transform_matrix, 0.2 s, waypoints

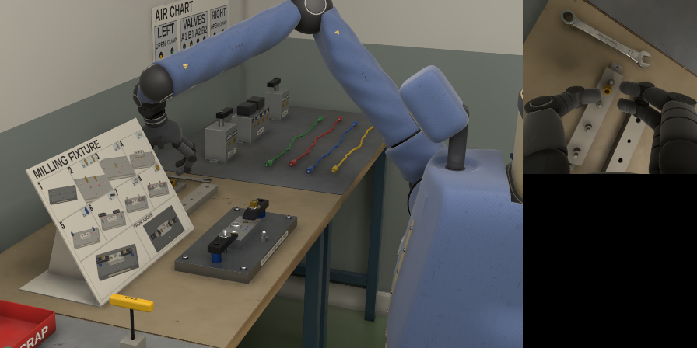R 789 -224 58, -7 -41 -91, -95 -25 19, 26, tips 0 -25 159, 15 24 160, -15 23 160. Base. Camera 134 1724 766, 19 -92 -33, -98 -21 2
matrix: 0.308 -0.949 -0.068 0.789 -0.876 -0.255 -0.409 -0.224 0.371 0.185 -0.910 0.058; gripper: 0.026; thumb: 0.000 -0.025 0.159; index: 0.015 0.024 0.160; middle: -0.015 0.023 0.160
base: 0.000 0.000 0.000

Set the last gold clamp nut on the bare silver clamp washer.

matrix: 0.321 -0.946 -0.053 0.791 -0.865 -0.270 -0.423 -0.224 0.385 0.182 -0.905 0.047; index: 0.015 0.024 0.161
